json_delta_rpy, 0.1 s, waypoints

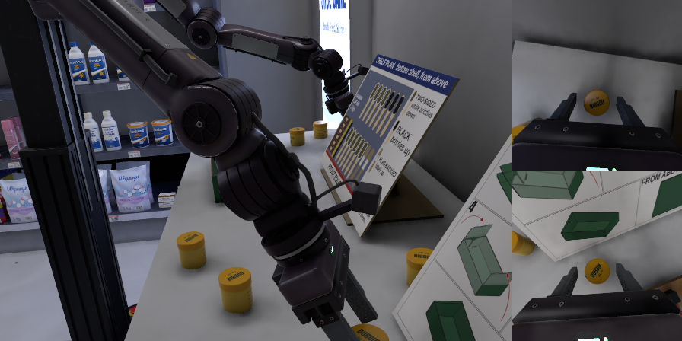R 459 -659 49, 48 -15 -87, -29 -96 0, 71. L 660 161 47, 37 2 -93, 5 -100 -1, 75. Base. Camera 354 -1036 389, 1 94 -34, 100 -4 -8

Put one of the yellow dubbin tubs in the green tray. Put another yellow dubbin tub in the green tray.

{"right": {"position": {"x": 0.3, "y": 1.4, "z": -13.8}, "rotation": {"roll": -0.2, "pitch": 0.0, "yaw": 0.0}, "grip": 0.15}, "left": {"position": {"x": 0.6, "y": 0.1, "z": -13.0}, "rotation": {"roll": 0.1, "pitch": -0.5, "yaw": 0.0}, "grip": 0.31}, "base": {"forward": 0.7, "left": -0.4, "turn_left": 0.0}}
